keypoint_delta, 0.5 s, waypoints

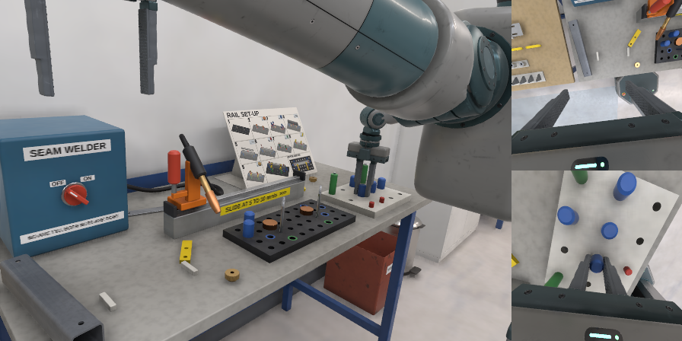R 395 407 1193, 0 100 0, 82 0 -58, 28. L -212 45 520, 0 100 0, 71 0 71, 128. Base. Camera 444, 2 28 96, 100 -6 0

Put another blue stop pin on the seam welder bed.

R500475500508500494492500506 L499500500 B500500500
